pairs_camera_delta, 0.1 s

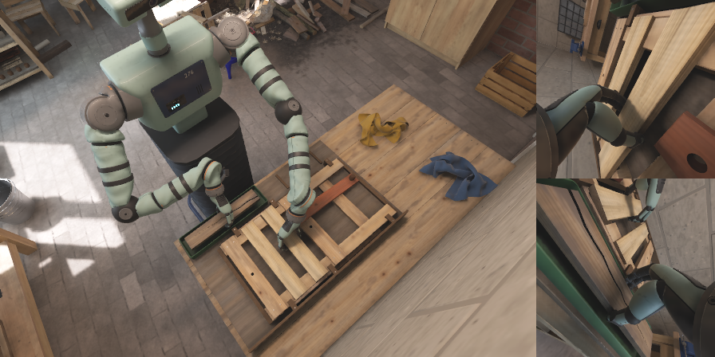R -166 146 1105, -20 65 74, 62 66 -42, 49, tips 13 9 105, 20 70 105, 6 70 105. L 84 221 1051, 35 64 68, 78 -60 17, 49, tips 12 -8 105, 20 -69 105, 5 -69 105. Base. Camera 1085, -7 -49 -87

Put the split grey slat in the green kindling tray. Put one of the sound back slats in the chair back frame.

R: position x=+2 y=+2 z=+4 rotation rx=+0.1 ry=+0.0 rz=-0.1 grip=-15 thumb thumb_x=+1 thumb_y=+21 thumb_z=-3 index index_x=-1 index_y=-11 index_z=-1 middle middle_x=+0 middle_y=-11 middle_z=-2 | L: position x=-3 y=+2 z=+1 rotation rx=+0.0 ry=-0.1 rz=+0.0 grip=-15 thumb thumb_x=+2 thumb_y=-22 thumb_z=-4 index index_x=-1 index_y=+9 index_z=-1 middle middle_x=+0 middle_y=+12 middle_z=-2 | base forward=+0 left=+0 turn_left=+0.0
